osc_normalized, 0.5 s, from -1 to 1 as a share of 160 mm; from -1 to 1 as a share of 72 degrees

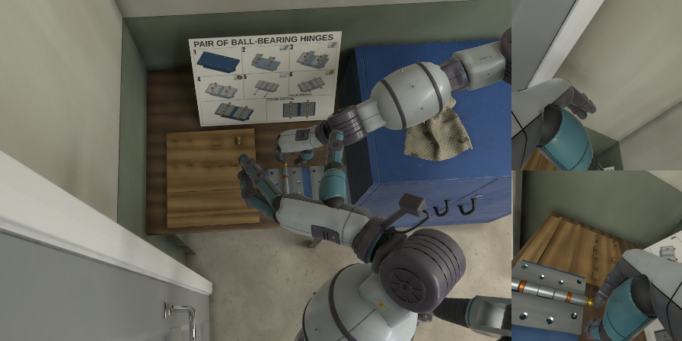R 630 -350 70, 3 12 -99, 100 8 4, 10, tips 21 35 153, 23 78 154, 9 54 93. L 617 -148 706, 43 -82 -37, -85 -51 14, 119, tips 21 14 152, 30 -130 154, 6 -130 154. Base. Camera 602 88 1385, 8 -27 -96, -96 -29 0

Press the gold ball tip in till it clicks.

[0.218, -0.144, 0.179, 0.007, 0.002, 0.036, 0.85, 0.000, 0.000, 0.000, -0.011, 0.054, 0.012, 0.000, 0.000, 0.000, 0.000, 0.000, 0.000, 0.000, 0.000, 0.000, -1.00, 0.000, 0.000, 0.000, 0.000, 0.000, 0.000, 0.000, 0.000, 0.000, -0.001, 0.002, 0.001]
